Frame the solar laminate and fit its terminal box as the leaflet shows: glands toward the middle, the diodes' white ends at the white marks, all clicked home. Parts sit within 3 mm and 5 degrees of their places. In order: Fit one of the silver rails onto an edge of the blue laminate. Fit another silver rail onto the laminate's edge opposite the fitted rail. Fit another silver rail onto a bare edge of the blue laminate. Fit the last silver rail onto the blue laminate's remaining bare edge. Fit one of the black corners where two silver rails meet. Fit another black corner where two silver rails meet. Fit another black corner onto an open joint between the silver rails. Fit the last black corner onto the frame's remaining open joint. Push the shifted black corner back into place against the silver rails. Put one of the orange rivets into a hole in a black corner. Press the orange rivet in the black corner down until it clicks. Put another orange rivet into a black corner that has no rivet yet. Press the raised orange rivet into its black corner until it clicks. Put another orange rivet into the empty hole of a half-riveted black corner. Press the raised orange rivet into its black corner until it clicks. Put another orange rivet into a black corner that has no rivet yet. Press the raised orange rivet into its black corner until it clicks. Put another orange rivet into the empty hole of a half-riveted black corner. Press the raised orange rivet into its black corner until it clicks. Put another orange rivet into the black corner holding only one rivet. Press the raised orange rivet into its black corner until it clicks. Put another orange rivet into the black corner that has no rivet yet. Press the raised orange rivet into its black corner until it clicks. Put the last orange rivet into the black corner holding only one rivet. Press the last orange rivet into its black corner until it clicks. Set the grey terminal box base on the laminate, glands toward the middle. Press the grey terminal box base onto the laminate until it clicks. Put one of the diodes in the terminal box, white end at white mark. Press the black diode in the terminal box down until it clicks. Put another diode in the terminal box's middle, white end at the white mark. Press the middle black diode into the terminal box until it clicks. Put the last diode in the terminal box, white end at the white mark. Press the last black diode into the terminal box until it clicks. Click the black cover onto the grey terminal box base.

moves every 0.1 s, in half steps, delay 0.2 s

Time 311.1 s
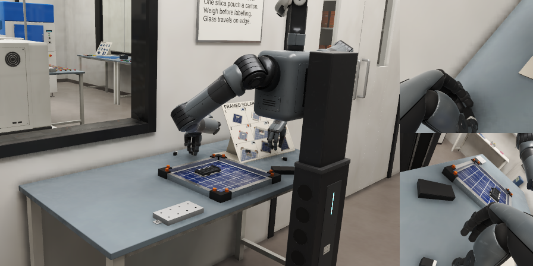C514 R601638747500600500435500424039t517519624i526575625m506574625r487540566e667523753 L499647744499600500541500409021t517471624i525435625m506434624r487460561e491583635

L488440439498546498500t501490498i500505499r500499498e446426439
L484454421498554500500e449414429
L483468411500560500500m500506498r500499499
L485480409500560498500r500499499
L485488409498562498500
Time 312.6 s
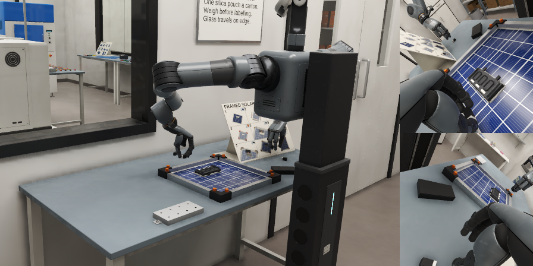C514 R601638747500600500435500424039t517519624i526575625m506574625r487540566e667523753 L487634681499600500414499450020t517471624i525436625m506434625r487458557e476541597

L496506480t500493498i500502499m500505498
hold
L500500500500500500500
hold
hold
B500500499
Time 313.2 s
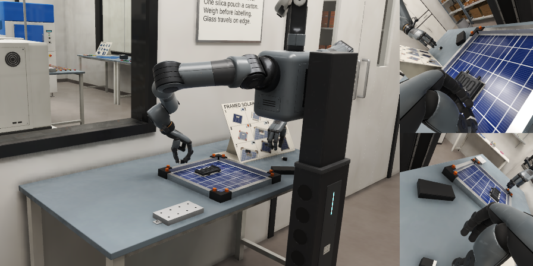C514 R601638747500600500435500424039t517519624i526575625m506574625r487540566e667523753 L486637674499600500409499459020t516471624i525436624m506434625r486457556e477541595

B498500492
B496500479
L502500500 B493500463
R506500499 B491500449
L504498502 B488501439
L502498502 B486501431
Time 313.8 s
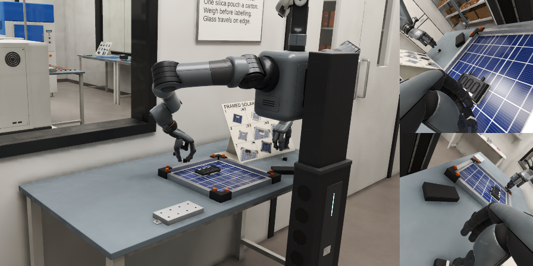C514 R610638745501600500430500429039t517519624i526575625m506574625r487540566e674523748 L490637680499600500406499466020t516471624i525436624m506434625r486457556e475541600

B486501427
B486501424
L500500500500502500500 B485501425
B486501431
B488501439
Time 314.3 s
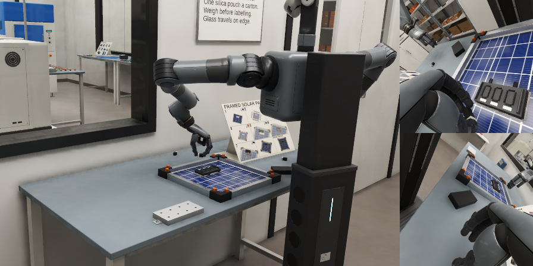C514 R641638732500600500414500450039t517519624i526575625m506574625r487540566e703523720 L508637702499600500400499492020t516471624i525436624m506434625r486457556e473541627

B490501449
B492501461
L496502498 B495500476
L496502498500498500500
R496500502
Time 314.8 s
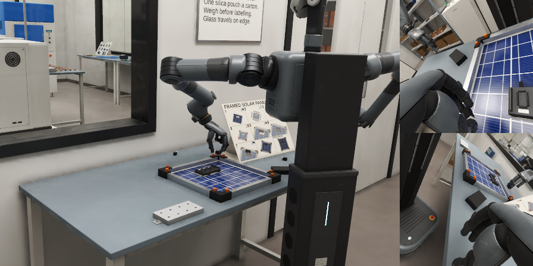C514 R662638718500600500405500468039t517519624i526575625m506574625r487540566e721523692 L526637714499600500401499512020t516471624i525436624m506434625r486457556e477542650

hold
hold
hold
hold
hold
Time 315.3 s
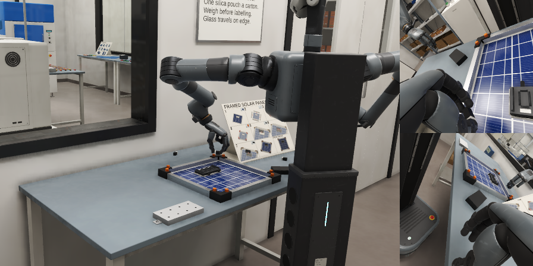C514 R662638718500600500405500468039t517519624i526575625m506574625r487540566e722523690 L525637714499600500401499512020t516471624i525436624m506434625r486457556e477541651

hold
L492502485500506500500
L482502466500516500500
L475504446500530500500
L467506431500542500500
